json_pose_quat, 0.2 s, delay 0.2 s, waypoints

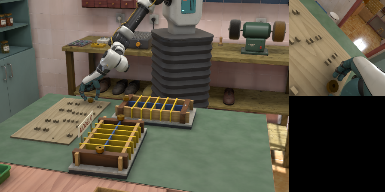R 329 -605 34, 0 0 -100, -25 -97 0, 38, tips 15 20 124, 23 73 126, 6 73 125, -10 41 65, -22 39 59. Base. Camera 2013 -785 640, -91 25 -34, 26 97 0
{"arm": {"position": [0.329, -0.605, 0.034], "rotation": [0.001, -0.992, 0.126, 0.000], "gripper": 0.038, "thumb": [0.015, 0.020, 0.124], "index": [0.023, 0.073, 0.126], "middle": [0.006, 0.073, 0.125], "ring": [-0.010, 0.041, 0.065], "little": [-0.022, 0.039, 0.059]}, "base": [0.000, 0.000, 0.000]}

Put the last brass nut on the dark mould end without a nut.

{"arm": {"position": [0.329, -0.605, 0.026], "rotation": [-0.003, -0.992, 0.125, 0.003], "thumb": [0.014, 0.020, 0.124], "middle": [0.006, 0.074, 0.125], "ring": [-0.010, 0.041, 0.066], "little": [-0.021, 0.039, 0.058]}, "base": [0.000, 0.000, -0.001]}
